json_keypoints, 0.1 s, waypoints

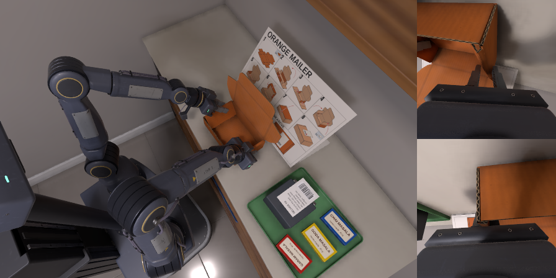R 521 -116 26, 65 -7 -75, 10 99 0, 9. L 546 88 64, 63 -35 -69, 30 93 -20, 27. Base. Camera 231 -288 865, 21 35 -91, 78 -62 -6
{"right": {"points": [442.8, -108.1, 116.0, 519.7, -130.7, 25.5, 522.8, -101.6, 25.6]}, "left": {"points": [470.5, 129.7, 147.0, 552.9, 109.3, 59.0, 539.1, 65.8, 68.6]}, "base": [0.0, 0.0, 0.000]}

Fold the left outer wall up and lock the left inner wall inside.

{"right": {"points": [442.2, -108.2, 110.9, 520.5, -130.3, 21.6, 523.4, -101.8, 21.6]}, "left": {"points": [469.3, 119.2, 141.4, 551.1, 104.0, 52.0, 539.2, 61.0, 59.9]}, "base": [-0.1, -0.1, -0.001]}
